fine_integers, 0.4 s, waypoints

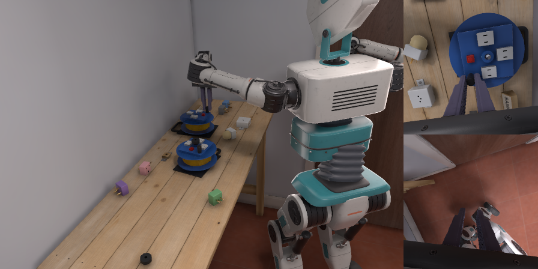R 328 -260 159, 0 0 -100, -87 -50 0, 25. L 559 354 114, 1 0 -100, 58 82 0, 17. Base. Camera -960 732 794, 86 -19 -47, -25 -97 -7
32799,-26005,15899,27149,-15747,-11,2472,55934,35416,11402,9496,29827,13,1721,0,0,0

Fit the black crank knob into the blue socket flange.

32899,-25942,15969,27138,-15743,-17,2472,55789,35565,12179,9545,29939,-24,0,-1,5,3
